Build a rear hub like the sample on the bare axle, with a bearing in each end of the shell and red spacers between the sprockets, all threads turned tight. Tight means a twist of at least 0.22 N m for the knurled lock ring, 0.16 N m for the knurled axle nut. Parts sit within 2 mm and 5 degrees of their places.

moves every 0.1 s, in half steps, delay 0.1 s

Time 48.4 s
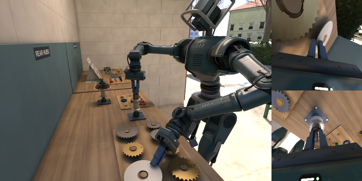C518 R498578478500600501405499532015e510517551 L513609364442560444457420458008e605540368

R502430500500500500537 L499466498480500522500
R505446512 L497458497478500523500
R506480524498504500500 L493450494480500522500
R511524546498506500500e501502548 L486428490486500515500
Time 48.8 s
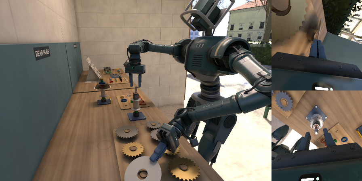C518 R499568478500600501405500532045e511513552 L512601363435541436471409472001e606541368

R515554564500508500500 L486410488
R521570573500510500500 L490398498500502502500
R522574576500512500500 L497402514500506500500
R522574578500512500500 L497426545499516504500
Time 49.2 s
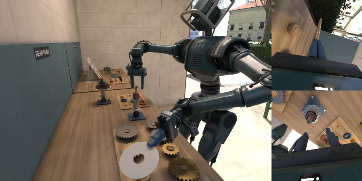C518 R502577490500600501407500537055e511516564 L509583361432532434477405477001e609537366

R522574578500510500500 L495452571500526506500e515484498
R520574577500510500500 L492476591500532508500e509488496
R520574575500510500500 L492486599500536508500
R521572573500510500500 L494492606500538510500
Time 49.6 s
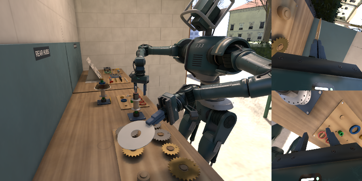C518 R506592507500600500410500544055e515523580 L508571374421529446477404481001e613533366

R519564566500510500500 L495492604500538510500
R515546549500508500500e521510540 L494492606500538508500
R509530531 L494490606500538508500
R503514513 L497492604500538510500
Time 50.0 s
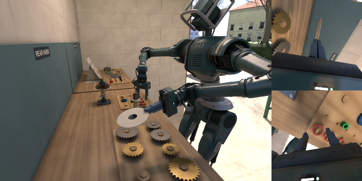C518 R510605520500600500414500550055e520528591 L507569396408523470479403488001e612534366

L499492605500538510500
L499490605500538510500e476510504
L499490605500536510500
L499488605500536510500
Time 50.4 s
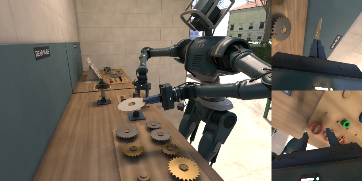C518 R510607522500600500414500551055e521528593 L506567418401517496484402493001e609537366

L501490605500538510500
L501490605500538510500
L501490603500538510500e457518514
L501490603500538510500e452516517
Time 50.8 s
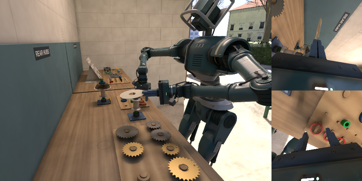C518 R510607522500600500414500551055e521528592 L506565438402510520489401497001e602541368

L503490604500536510500
L503490596500534510500
L503494581500530510500
L503504552499520506500
